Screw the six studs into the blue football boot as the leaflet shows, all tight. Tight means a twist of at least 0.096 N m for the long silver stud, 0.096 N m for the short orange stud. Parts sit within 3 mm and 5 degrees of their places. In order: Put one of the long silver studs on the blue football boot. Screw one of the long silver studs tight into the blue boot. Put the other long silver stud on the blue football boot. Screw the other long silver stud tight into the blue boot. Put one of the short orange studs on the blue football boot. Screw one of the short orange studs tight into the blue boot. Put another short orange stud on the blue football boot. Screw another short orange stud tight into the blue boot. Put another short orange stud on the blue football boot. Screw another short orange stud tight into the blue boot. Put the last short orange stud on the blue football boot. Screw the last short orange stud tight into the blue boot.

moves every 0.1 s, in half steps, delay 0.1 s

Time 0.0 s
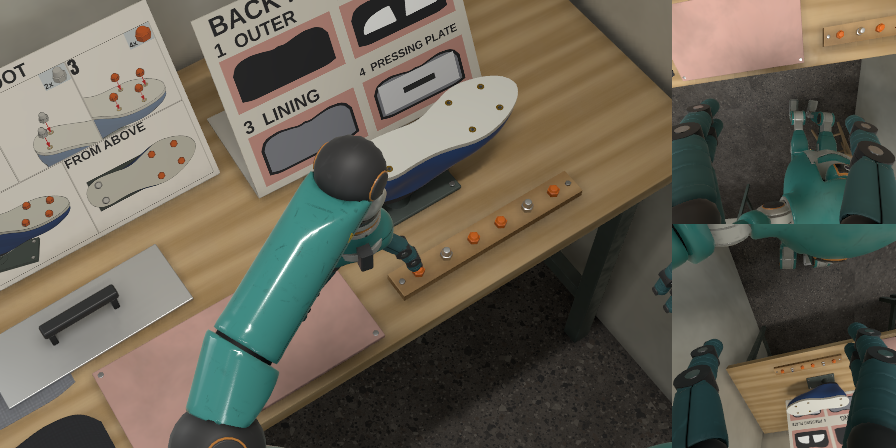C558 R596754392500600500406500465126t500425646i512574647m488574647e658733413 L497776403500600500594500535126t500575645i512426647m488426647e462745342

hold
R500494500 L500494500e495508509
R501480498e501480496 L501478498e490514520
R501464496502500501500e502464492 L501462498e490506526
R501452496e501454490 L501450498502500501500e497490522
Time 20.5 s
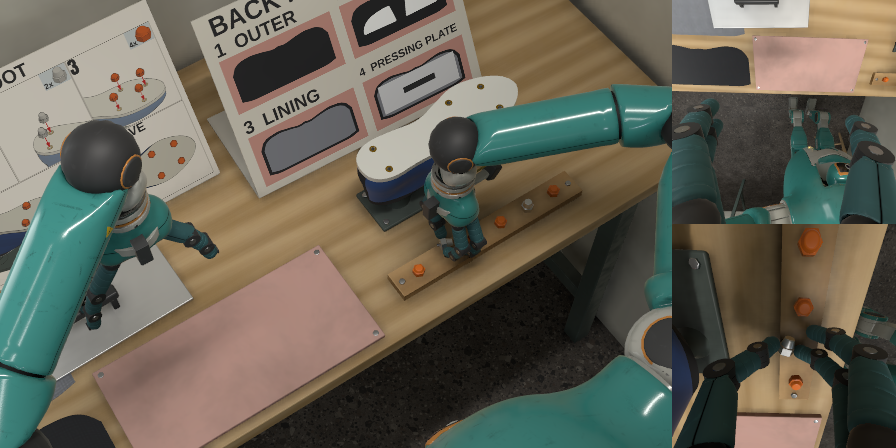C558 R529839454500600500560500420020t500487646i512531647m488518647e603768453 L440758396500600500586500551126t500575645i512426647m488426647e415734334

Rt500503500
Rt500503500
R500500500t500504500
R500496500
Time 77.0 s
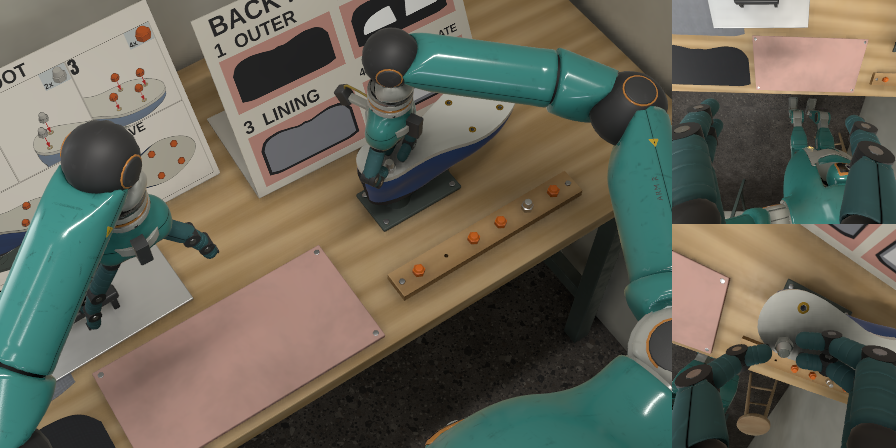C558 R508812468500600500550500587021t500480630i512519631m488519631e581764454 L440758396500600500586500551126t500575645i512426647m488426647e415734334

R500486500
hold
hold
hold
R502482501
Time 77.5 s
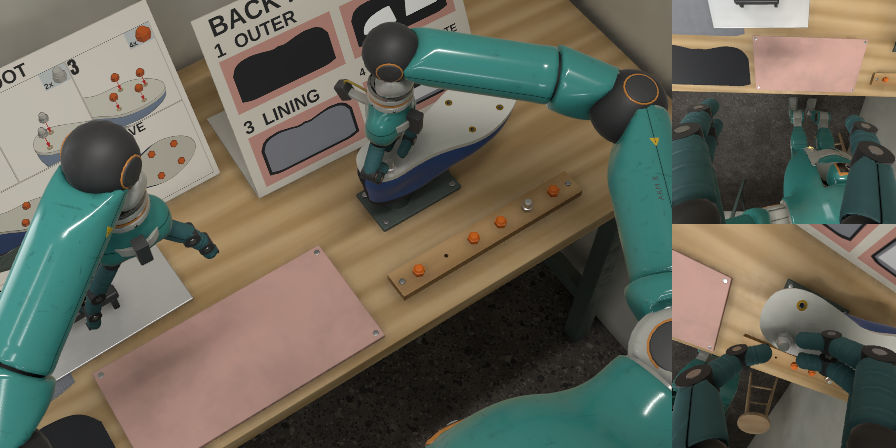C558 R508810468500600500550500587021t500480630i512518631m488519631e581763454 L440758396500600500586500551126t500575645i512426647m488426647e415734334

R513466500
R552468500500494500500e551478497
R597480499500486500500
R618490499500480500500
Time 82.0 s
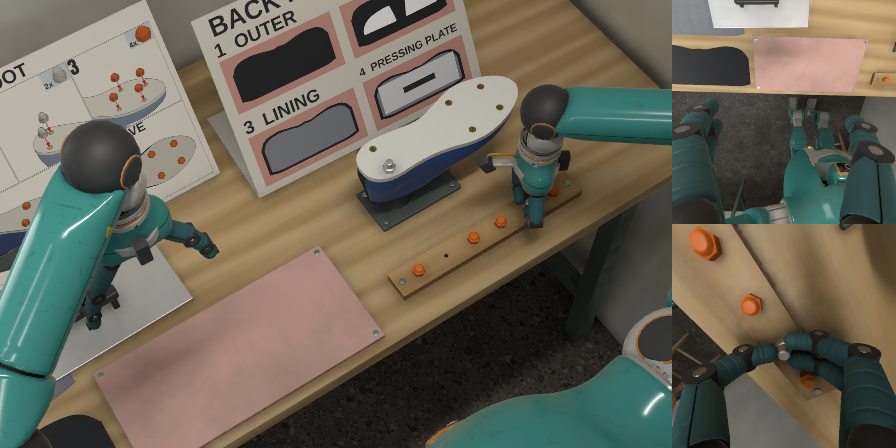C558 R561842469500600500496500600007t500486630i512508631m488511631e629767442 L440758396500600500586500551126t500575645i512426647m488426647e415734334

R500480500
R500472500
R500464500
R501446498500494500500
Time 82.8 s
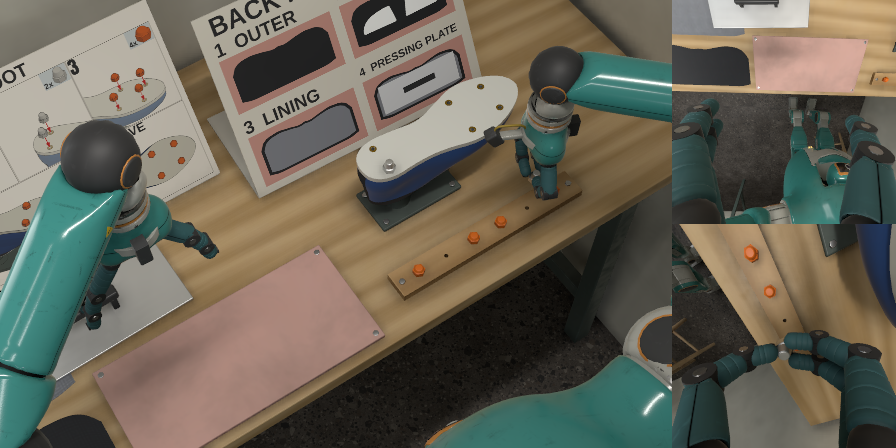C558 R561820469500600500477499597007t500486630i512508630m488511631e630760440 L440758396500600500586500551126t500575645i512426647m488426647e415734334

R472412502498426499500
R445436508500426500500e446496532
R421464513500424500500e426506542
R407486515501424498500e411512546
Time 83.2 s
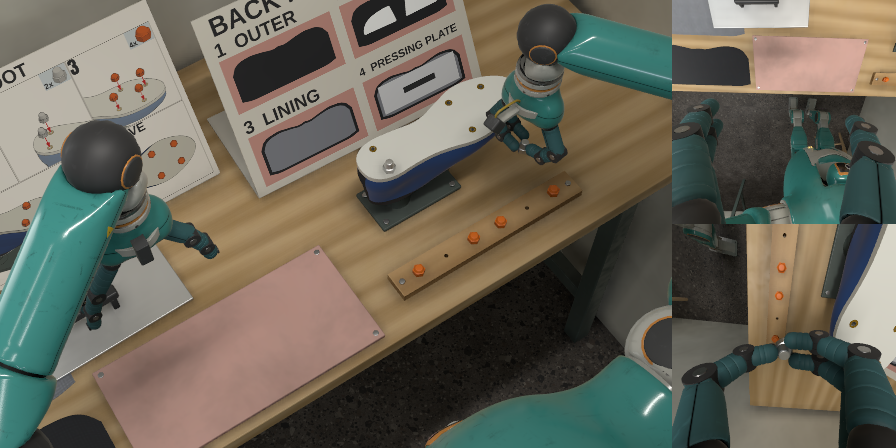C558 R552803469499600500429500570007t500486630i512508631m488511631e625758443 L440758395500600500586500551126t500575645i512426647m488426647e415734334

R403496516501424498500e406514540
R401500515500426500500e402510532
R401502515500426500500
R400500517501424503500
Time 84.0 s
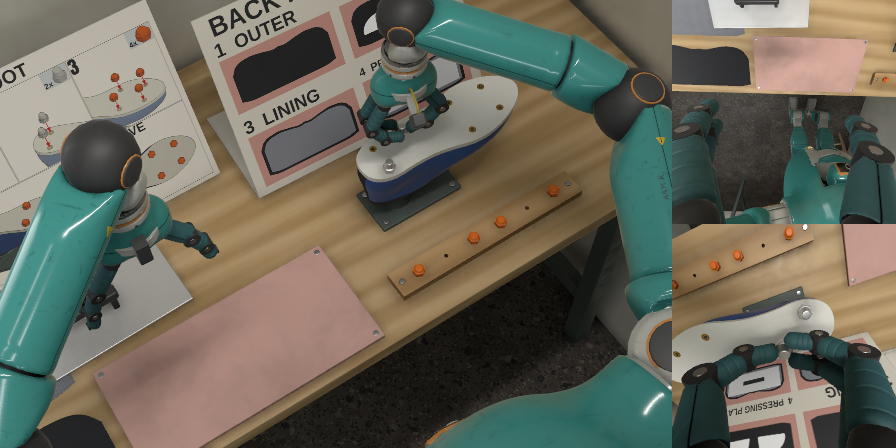C558 R511802476501600499406500467007t500486630i512508631m488511631e582762454 L440758396500600500586500551126t500575645i512426647m488426647e415734334

R458500508502468501500
R477500506501482503500
R491500501
hold
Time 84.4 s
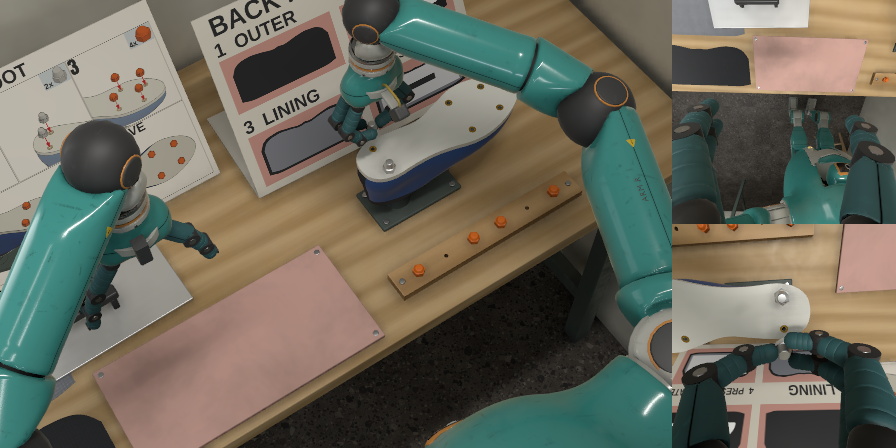C558 R503802477500600500415500447007t500486630i512508631m488511631e571762453 L440758396500600500586500551126t500575645i512426647m488426647e415734334

hold
hold
R502512501
R503524499
R503530499
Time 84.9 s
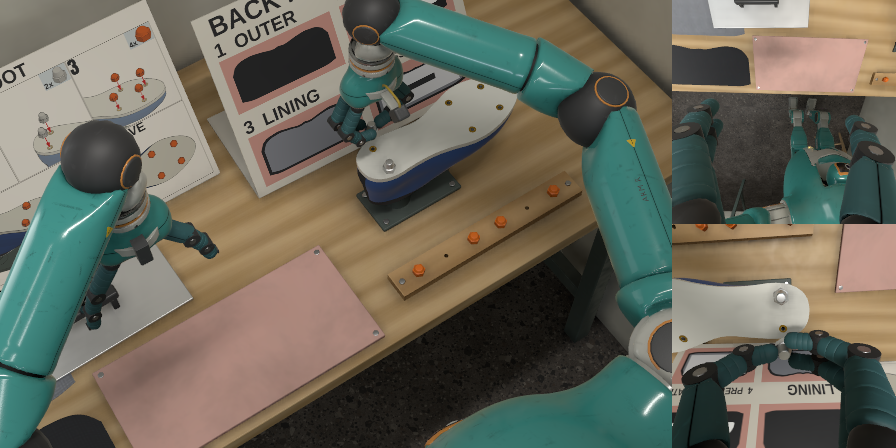C558 R502803477500600500415500447007t500486630i512508631m488511631e572763453 L440758395500600500586500551126t500575645i512426647m488426647e415734334

R500530500
R500526500e501506503
R500520500
R500512500
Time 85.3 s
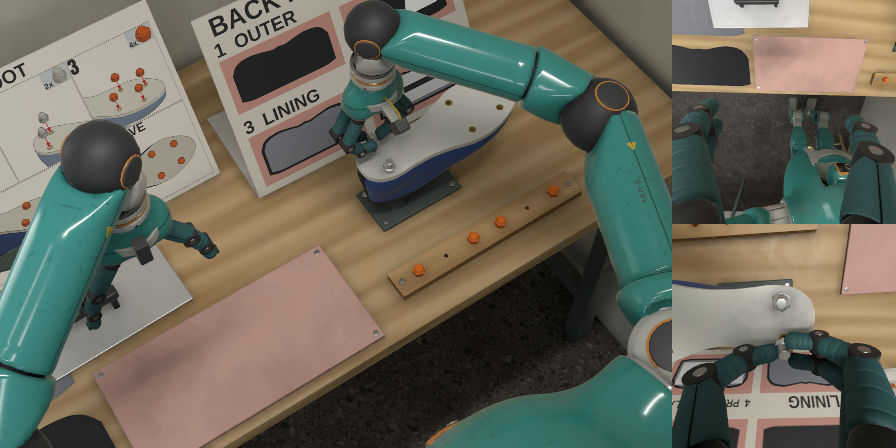C558 R503810477500600500415500447007t500486630i512508631m488511631e573765454 L440758396500600500586500551126t500575645i512426647m488426647e415734334

R500510500
R500508500
R500506500
hold
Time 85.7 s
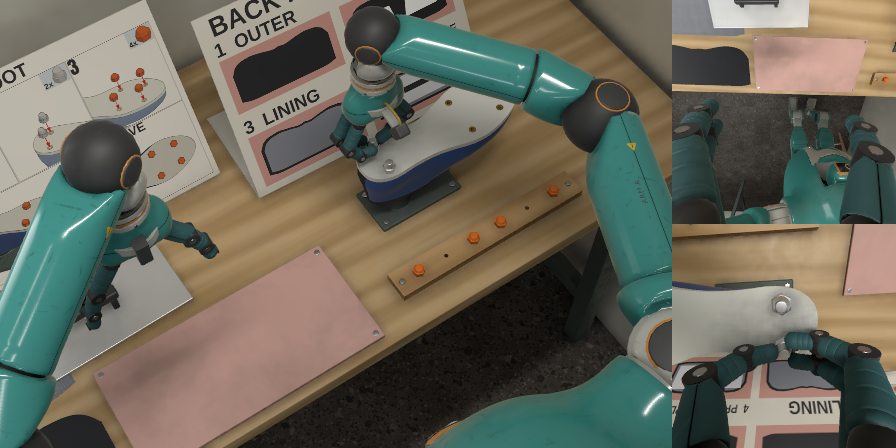C558 R503812477500600500415500447007t500486630i512509631m488511631e573766454 L440757395500600500586500551126t500575645i512426647m488426647e415734334

hold
R499504502501536498500t500504499i500497499m500495497
R499504502500572500500t500505498i500496498m500494496
R499504502500588500500
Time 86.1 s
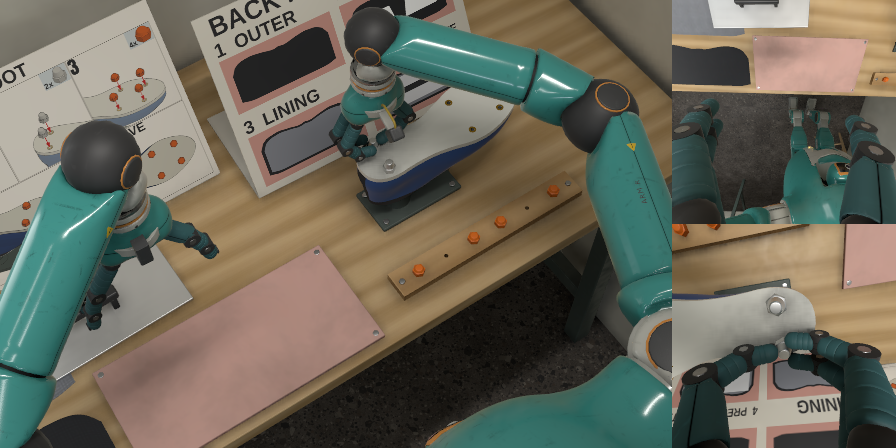C558 R503812477500600500410500456007t500486630i512509631m488511631e573766454 L440757395500600500586500551126t500575645i512426647m488426647e415734334

R499504502498590499500e498498499
R499504502498590499500
R501504503500584500500
R501504503500552500500
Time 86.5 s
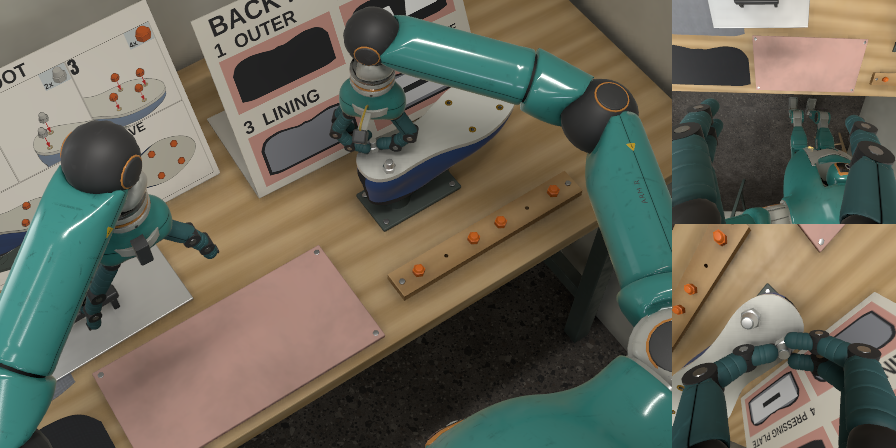C558 R503812477500600500404500528006t500486630i512509631m488511631e573766454 L440757395500600500586500551126t500575645i512426647m488426647e415734334

R501504503500520500500
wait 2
Rt500504498i500497499m500495497
Rt500501499i500499499m500498499
Rt500499500i500501500m500501500
Rt500498500i500503500m500503500
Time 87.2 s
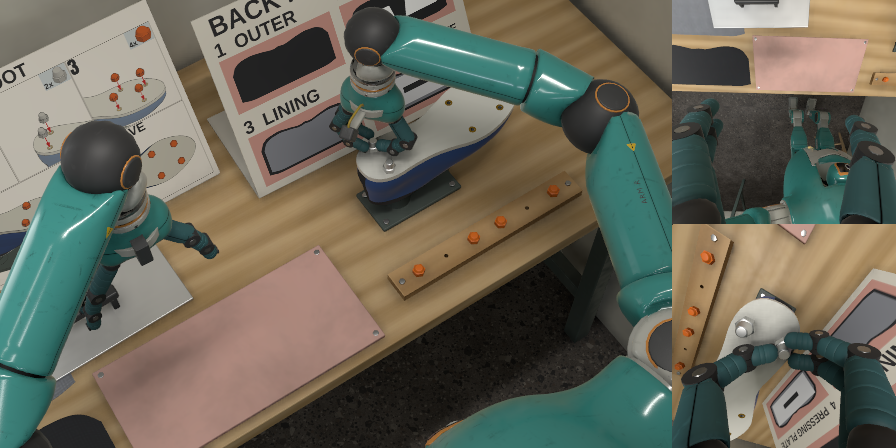C558 R503812477500600500409500542007t500486629i512509631m488511631e573767454 L440758395500600500586500551126t500575645i512426647m488426647e415734334

Rt500496500i500504500m500504500
Rt500495500i500505500m500505500
Ri500509500m500505500
Rm500504500
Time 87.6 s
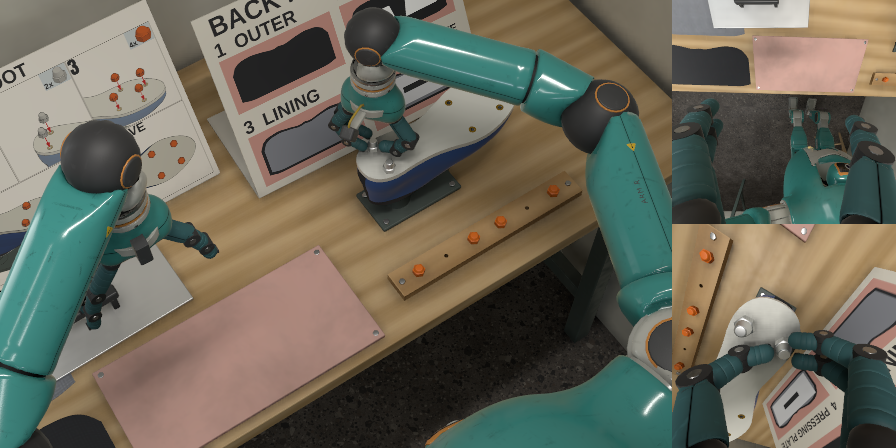C558 R503813477500600500409500542016t500481629i512513631m488515631e573767454 L440758396500600500586500551126t500575645i512426647m488426647e415734334

Ri500504500
hold
Rt500501500
R498496499t500501500
R498490499
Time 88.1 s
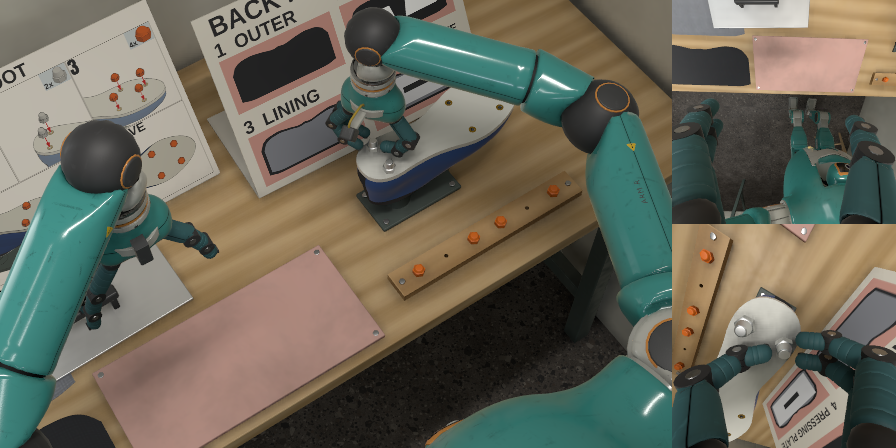C558 R503812477500600500409500542021t500480629i512519631m488518631e573767454 L440758396500600500586500551126t500575645i512426647m488426647e415734334

R500474500
R500460500
R500458500
R501464498
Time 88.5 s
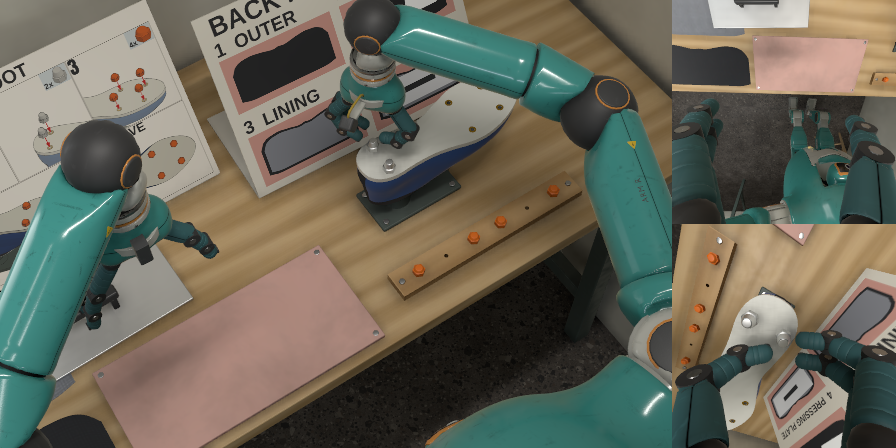C558 R503806477500600500409500542020t500481629i512519631m488518631e572764453 L440757396500600500586500551126t500575645i512426647m488426647e415734334

R500478500
hold
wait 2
Rt500494507i500506506m500506506
Rt500478515i500523515m500523515
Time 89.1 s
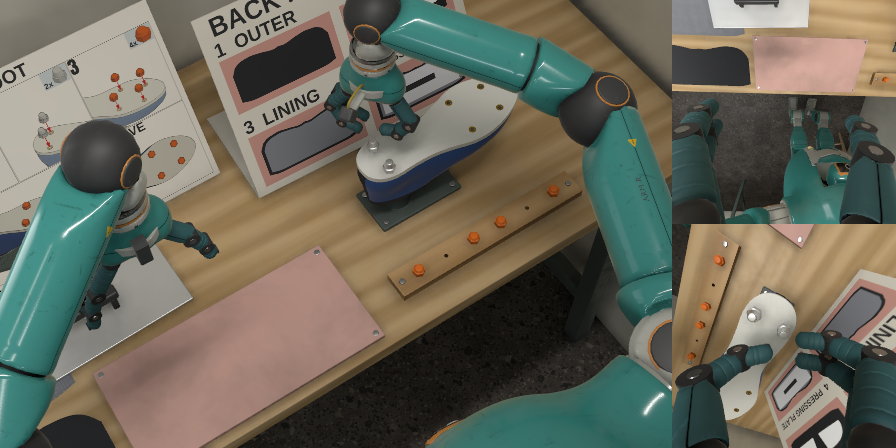C558 R503802477500600500409500542020t500481629i512519631m488518631e572762453 L440758396500600500586500551126t500575645i512426647m488426647e415734334

Rt500461516i500542516m500543516
Rt500456509i500546508m500547508
Rt500471502
Rt500483498i500516498m500515498
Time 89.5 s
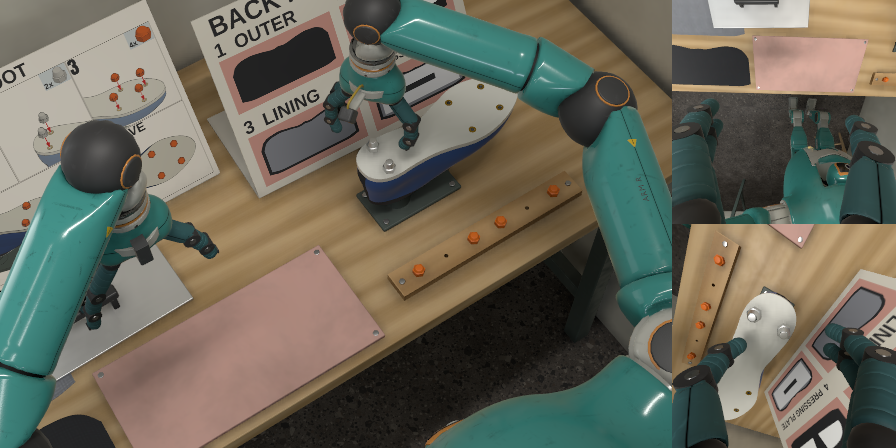C558 R503802477500600500409500542098t500443648i512558649m488559649e572762453 L440758396500600500586500551126t500575645i512426647m488426647e415734334

Rt500492498
Rt500495499
hold
R500500500500498500500t500504500i500495500m500496500
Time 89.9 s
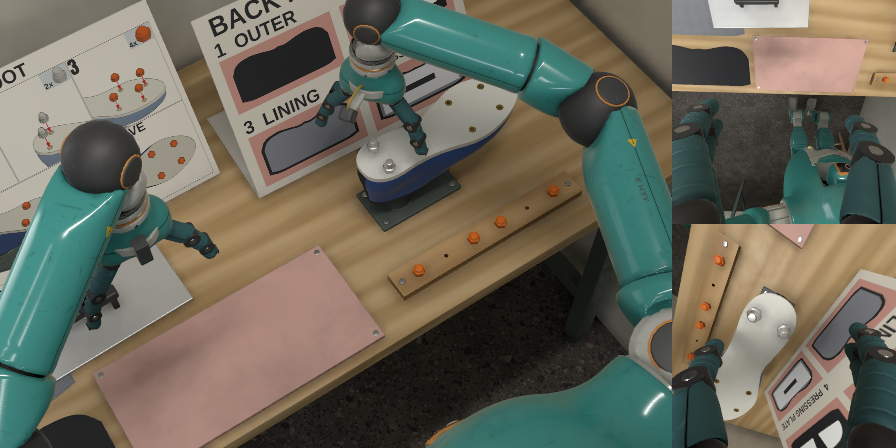C558 R503802477500600500409500542126t500426646i512574647m488574647e572762453 L440758396500600500586500551126t500575645i512426647m488426647e415734334

R500500500500494500500t500512500i500487500m500488500
R500500500500486500500t500511500m500489500
R500500500500472500500t500510499i500489499m500489499e500494500
R500500500500458500500t500507500i500489500m500489500
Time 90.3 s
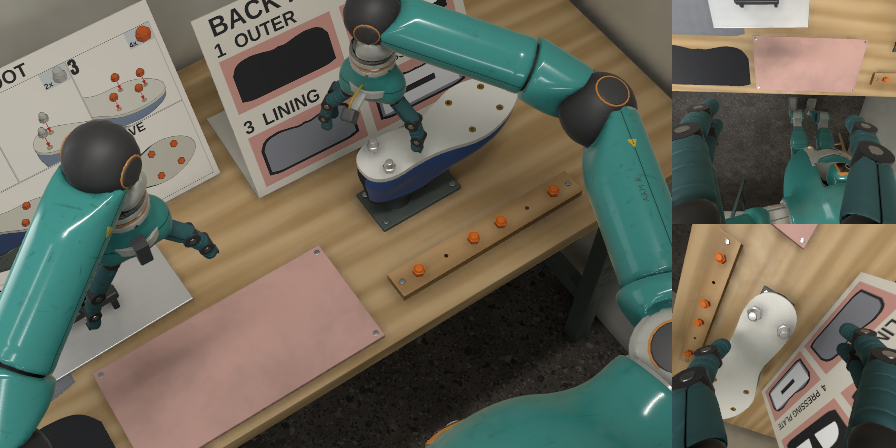C558 R503802477500600500407500537110t500436646i512563647m488563647e572762453 L440758396500600500586500551126t500575645i512426647m488426647e415734334

R500500500500448500500t500506500i500488500m500489500
R500500500500442500500t500505500i500488500m500488500
R500500500500440500500t500506500i500488500m500489500
R500500500500440500500t500507500i500488500m500488500
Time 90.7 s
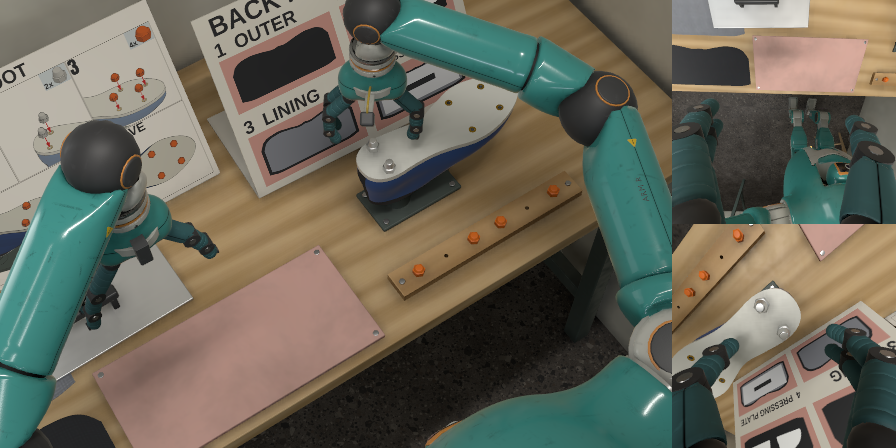C558 R503802477500600500400500501089t500444646i512549647m488550647e572762453 L440757395500600500586500551126t500575645i512426647m488426647e415734334

R500500500500440500500t500508500i500488500m500488500
R500500500500440500500t500509500i500488500m500488500e503494499
R500500500500438500500t500509500i500488500m500488500
R500498500502438501500t500509500i500488500m500488500
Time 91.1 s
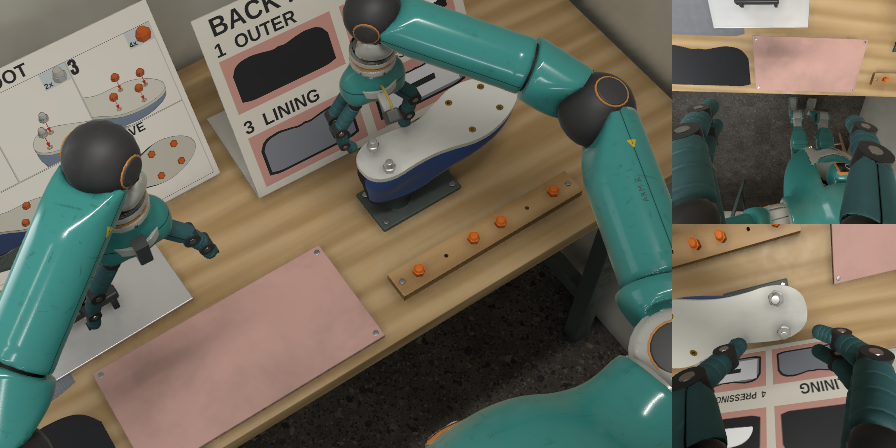C558 R503802477500600500407500462068t500451646i512537647m488537647e571762453 L440758396500600500586500551126t500575645i512426647m488426647e415734334

R500502500502440501500t500510500i500488500m500488500
R500500500500440500500t500512500i500495500m500493500
R500500500500438500500t500512500i500495500m500494500
R500500500500438500500t500513500i500496500m500496500
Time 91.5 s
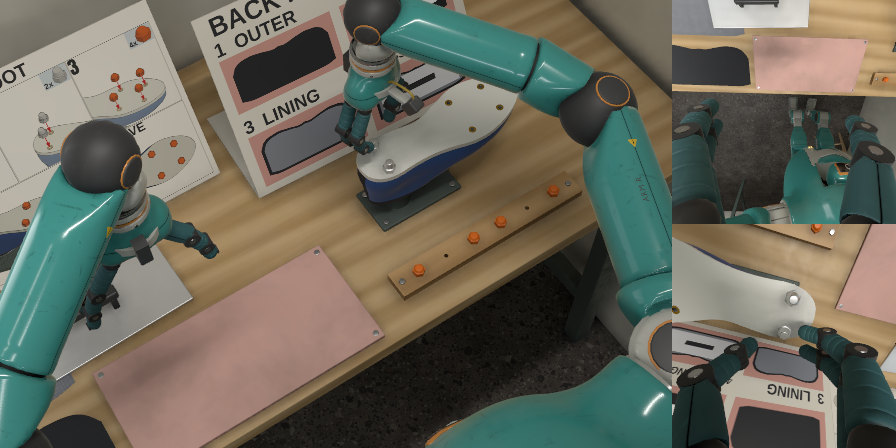C558 R503802477500600500439500421040t500465646i512522647m488522647e572762453 L440758396500600500586500551126t500575645i512426647m488426647e415734334

R500500500500440500500t500504500i500498500m500498500
R500500500500440500500t500504499i500495499m500495499
R500500500500438500500t500505500i500499500m500499500e503494499
R500500500500438500500t500504499i500498499m500498499
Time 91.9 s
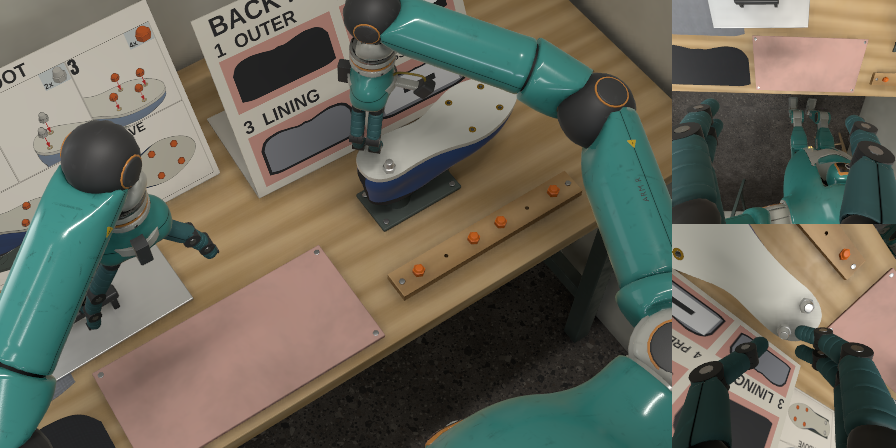C558 R503802477500600500480500402026t500475646i512519647m488519647e571763453 L440758396500600500586500551126t500575645i512426647m488426647e415734334

R500500500502440501500t500507498i500496499m500496499
R500502500502440501500t500502500i500501500m500501500
R500500500500438500500
R500500500500440500500
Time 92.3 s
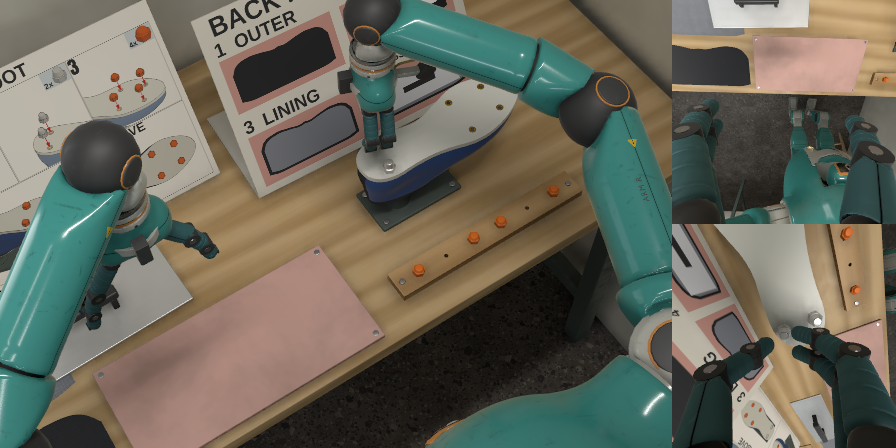C558 R503802477500600500521500402017t500481645i512516646m488516646e572762453 L440758396500600500586500551126t500575645i512426647m488426647e415734334

R500500500500440500500
R500500500500440500500
R500500500500442500500e500494500
R500500500502448501500
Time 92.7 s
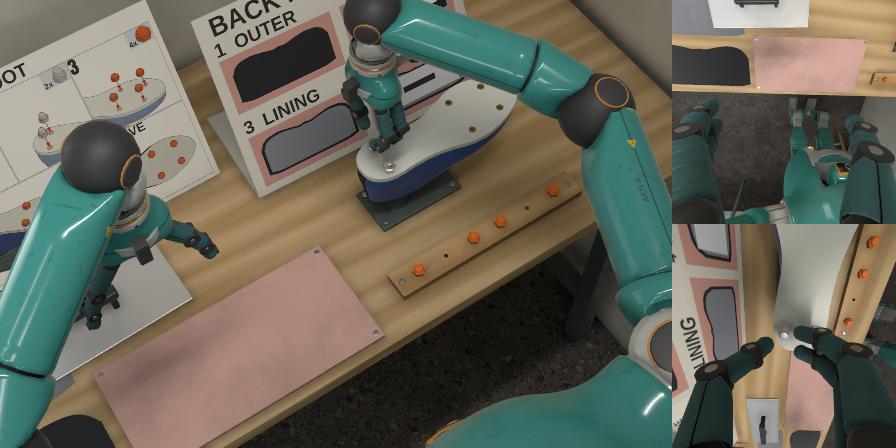C558 R503802477500600500566500425020t500481646i512518646m488518646e571763453 L440758396500600500586500551126t500575645i512426647m488426647e415734334

R500500500502458501500
R500506500500466500500
R500514500500478500500
R500518500500488500500
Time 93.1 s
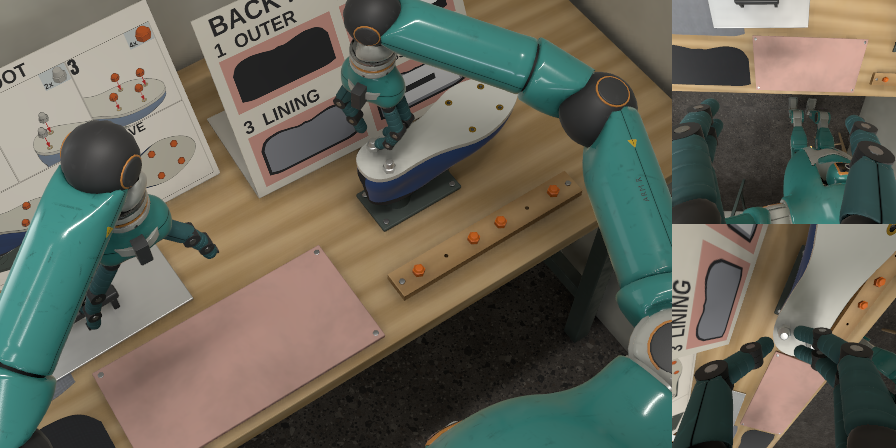C558 R503803477500600500587500451020t500481646i512518646m488518646e572763453 L440757395500600500586500551126t500575645i512426647m488426647e415734334

R500518500500494500500
R500518500
R500516500
R499514502
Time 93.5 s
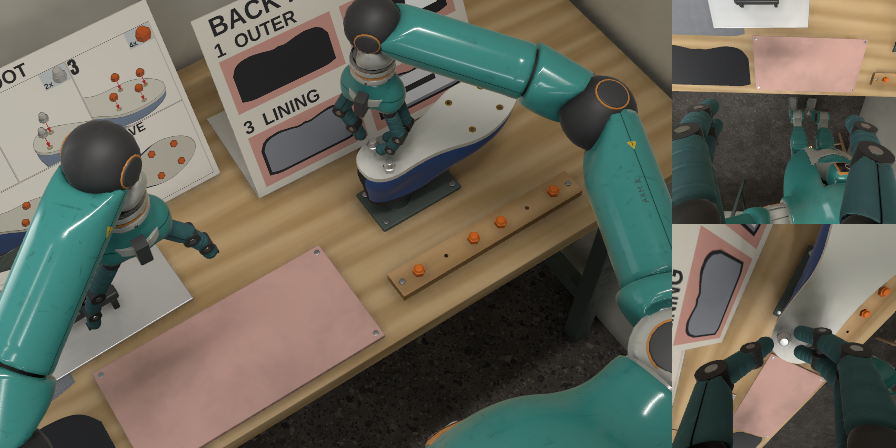C558 R503807477500600500590500457020t500481646i512518646m488518646e572765454 L440758396500600500586500551126t500575645i512426647m488426647e415734334

R499508502
R500506500
hold
hold
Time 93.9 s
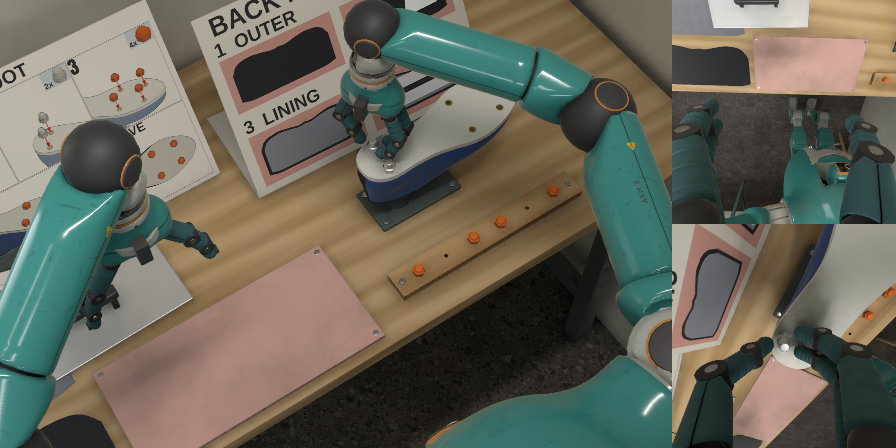C558 R503809477500600500590500457020t500481646i512518646m488518646e572766454 L440758396500600500586500551126t500575645i512426647m488426647e415734334

hold
R500498500500496500500t500505500i500496500m500496500
R500498500500494500500
Rt500505500i500496500m500496500
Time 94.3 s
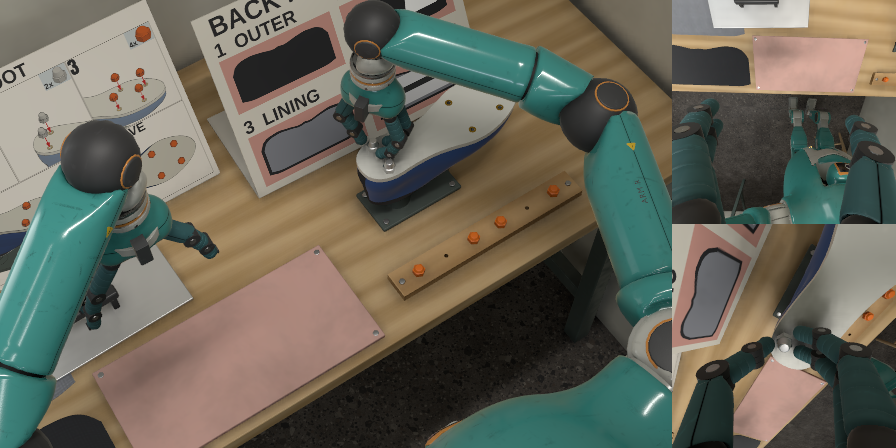C558 R503809477500600500591500458018t500482646i512517646m488517646e573766454 L440758396500600500586500551126t500575645i512426647m488426647e415734334

Rt500505500i500496500m500496500
Rt500500499i500496500m500496500
R500500500500502500500t500499499i500496500m500495500
Ri500496500m500495500
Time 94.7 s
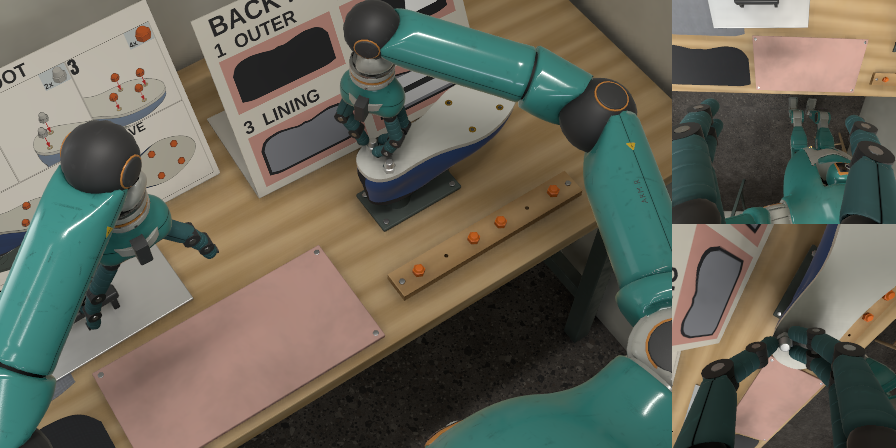C558 R502809477500600500591500459010t500485646i512512646m488513647e572766454 L440758396500600500586500551126t500575645i512426647m488426647e415734334

R500500500500502500500i500496500m500495500
R500502500500504500500i500495500m500494499
R497502501500506500500t500499500i500495500m500494499
R497502501500510500500t500501500i500499499m500497499
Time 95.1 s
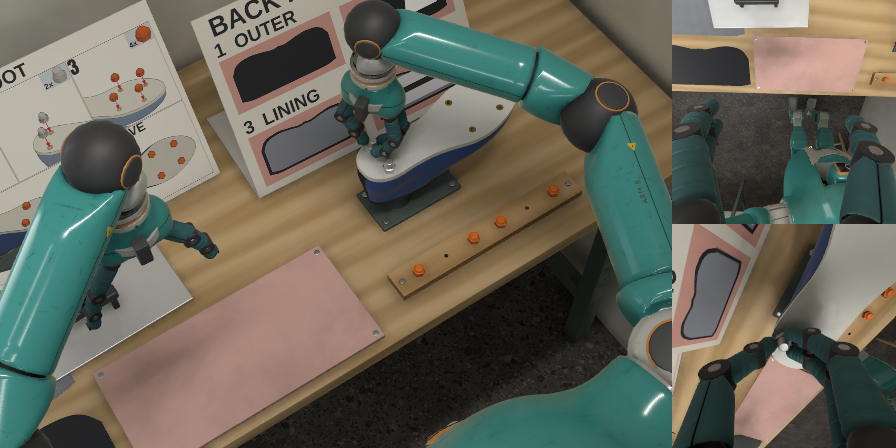C558 R503809477500600500590500457008t500484645i512509647m488509647e573766454 L440757395500600500586500551126t500575645i512426647m488426647e415734334

R497502501500522500500t500506498i500496497m500495497
R497502501500560500500t500510497i500493497m500491496
R499500502500596500500t500510496i500493497m500490496e500498500
R499500502500614500500i500493497m500490496
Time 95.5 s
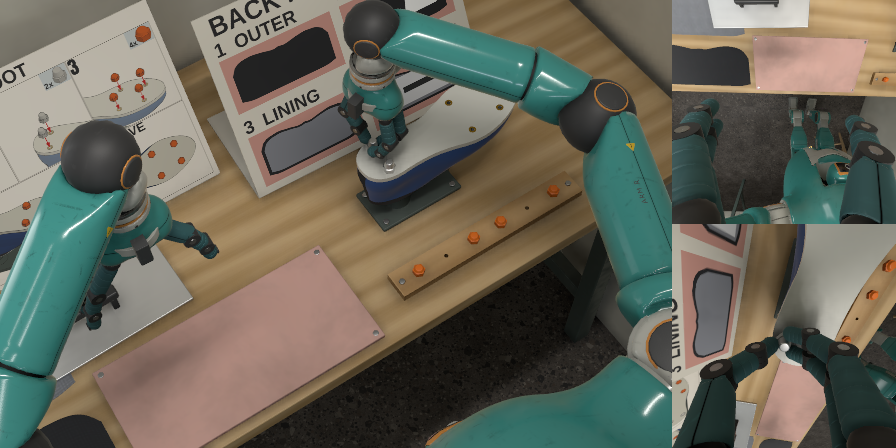C558 R503809477500600500571500430004t500487645i512507646m488508647e572766454 L440758395500600500586500551126t500575645i512426647m488426647e415734334

R499502502500616500500i500493497m500490496
R499502502500616500500e503496499
R499502502500616500500
R501502503500618500500
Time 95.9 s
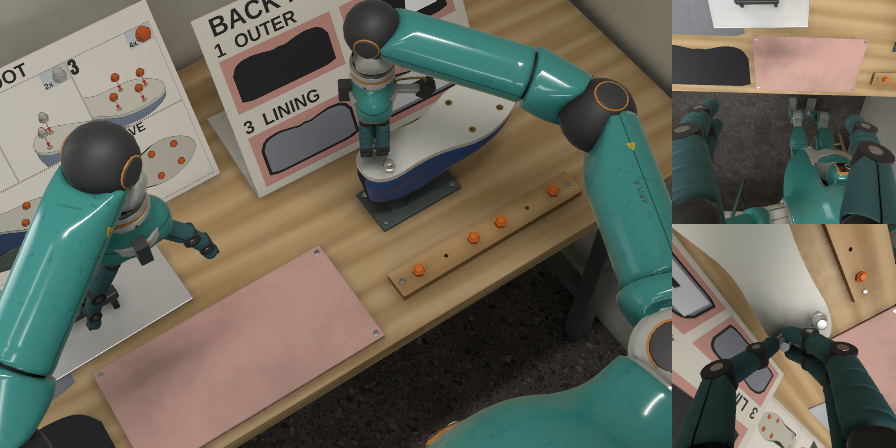C558 R503809477500600500493500400003t500487644i512506646m488508647e572766454 L440757395500600500586500551126t500575645i512426647m488426647e415734334

R501502503500618500500
R502502501500616500500e502498501
R502502501500618500500
R502502501500618500500
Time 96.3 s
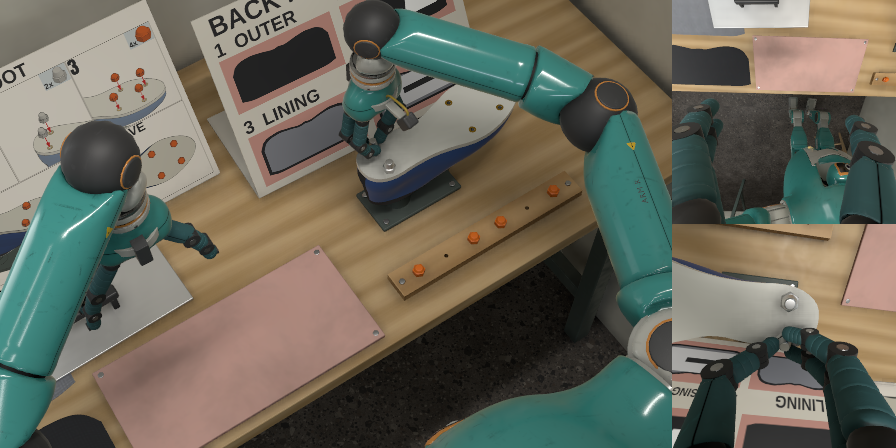C558 R503809477500600500425500434002t500487644i512506646m488507646e572766454 L440758395500600500586500551126t500575645i512426647m488426647e415734334

R502502501500618500500
R502502501500616500500e502496501
R502502501498616499500
R502502501498618499500
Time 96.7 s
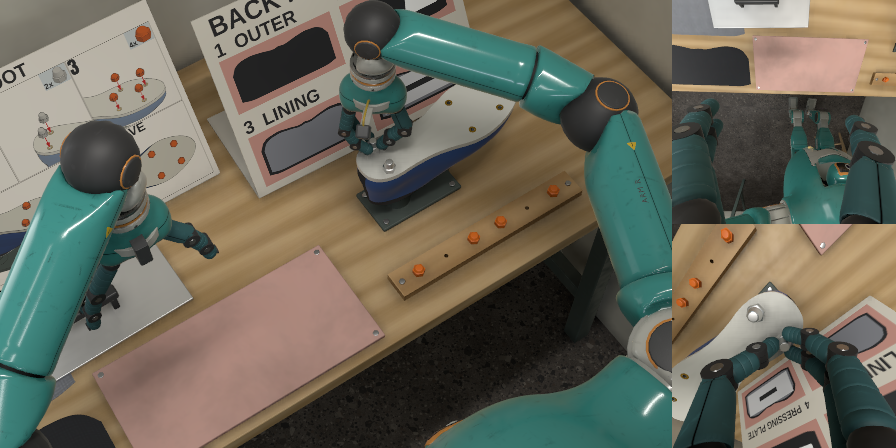C558 R503809477500600500403500526002t500487644i512506646m488507647e573765454 L440758395500600500586500551126t500575645i512426647m488426647e415734334

R500502500500618500500
R500502500500616500500e500496500
R500502500500616500500
R500502500498616499500
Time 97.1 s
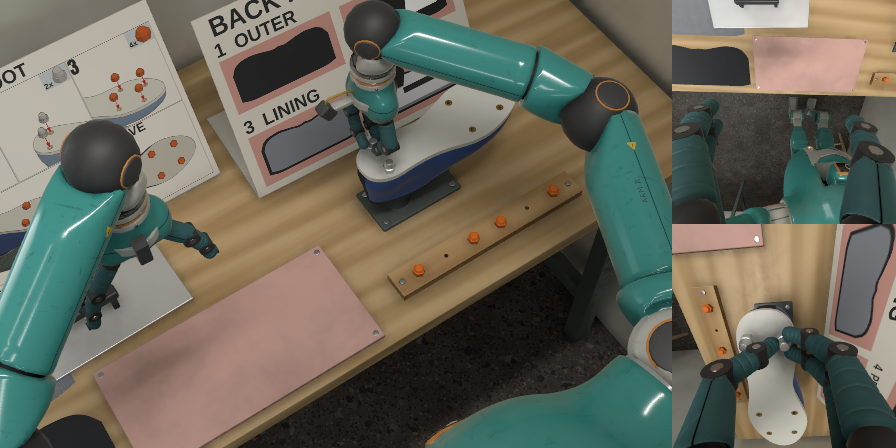C558 R503809477500600500458500591002t500487644i512506646m488507646e573765454 L440757396500600500586500551126t500575645i512426647m488426647e415734334

R500502500498618499500
R500502500500618500500e500498500
R500502500500616500500
R500502500500618500500
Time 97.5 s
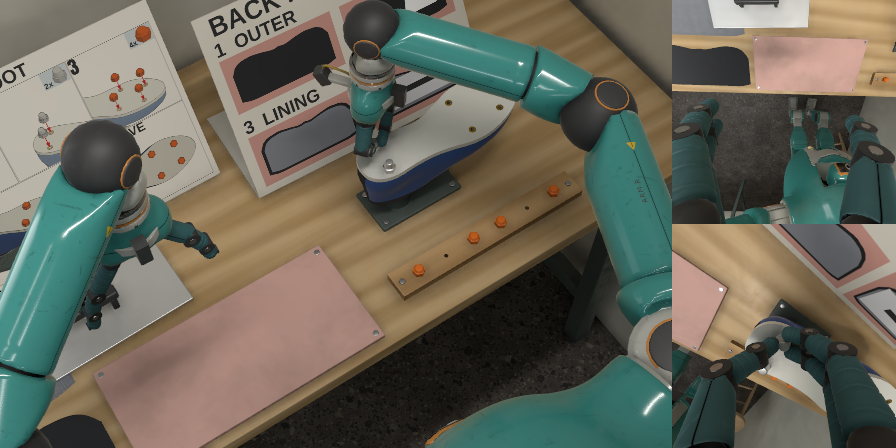C558 R503809477500600500543500590002t500487644i512506646m488507646e572765454 L440757396500600500586500551126t500575645i512426647m488426647e415734334

R500502500498616499500
R500500500498616499500e503496499
R500500500500610500500
R498500499500570500500
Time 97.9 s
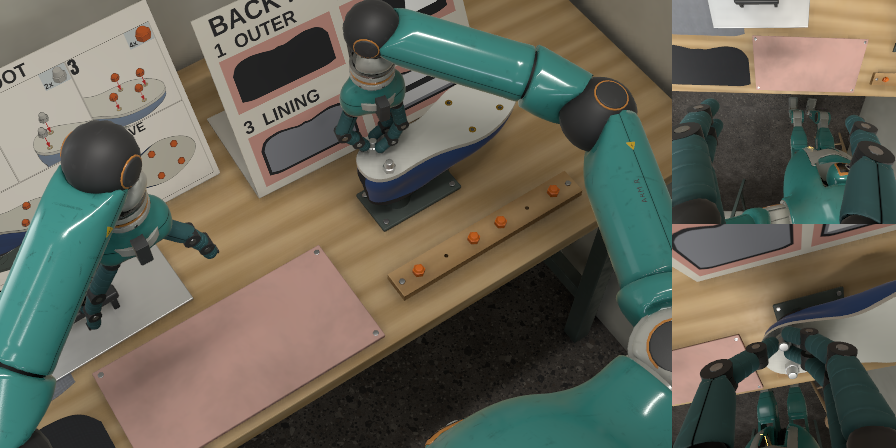C558 R503809477500600500597500525002t500487644i512506646m488507646e572765454 L440758396500600500586500551126t500575645i512426647m488426647e415734334

hold
Rt500507497i500496498m500493497
Rt500506498i500497499
Rt500504498i500498499m500495498
R500502500500498500500t500501500i500499500m500498500
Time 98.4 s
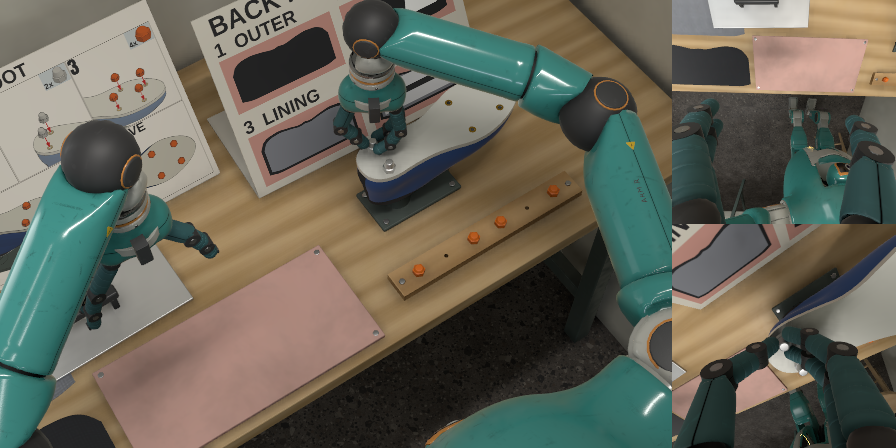C558 R503809477500600500600500505003t500487644i512506646m488507646e572765453 L440757396500600500586500551126t500575645i512426647m488426647e415734334

R500502500500496500500t500499500i500501500m500501500
R500502500500492500500t500498500i500502500m500502500
R500502500500480500500t500497500i500503500m500503500
R500502500500442500500t500496500i500505500m500504500
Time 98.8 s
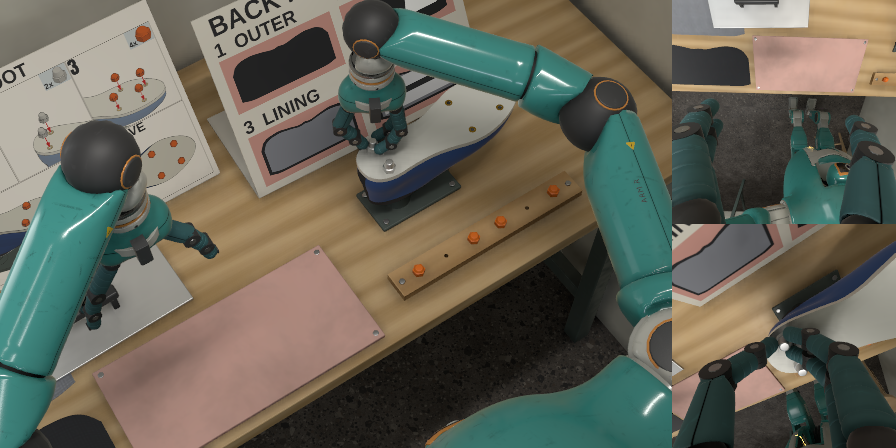C558 R503809477500600500600500508005t500485645i512507646m488509647e572765453 L440758395500600500586500551126t500575645i512426647m488426647e415734334

R500502500500404500500t500495501i500511501m500511500
R500502500500386500500t500498501i500512501m500511500e504496499
R500500500500382500500i500508501
R502498501502382501500i500502500m500502500
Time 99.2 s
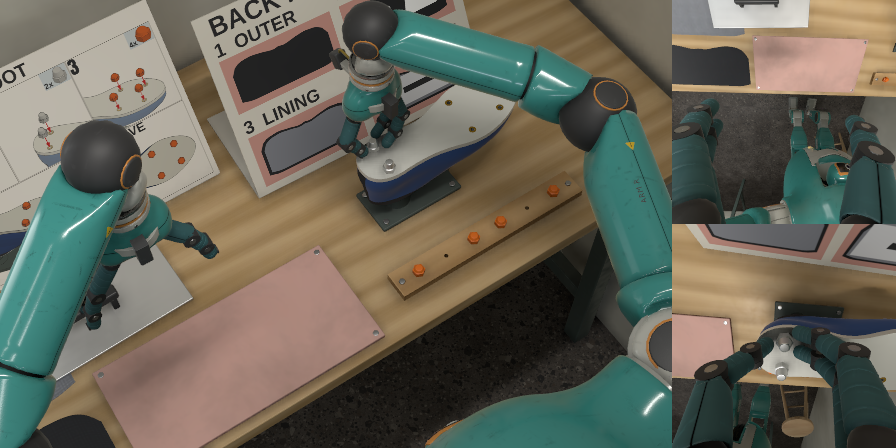C558 R503809477500600500569500572020t500481645i512518647m488519647e572765454 L440758396500600500586500551126t500575645i512426647m488426647e415734334

R501500498499382502500m500499500
R502500501500382500500m500498500
R500500500500382500500e500496500
R500500500500382500500
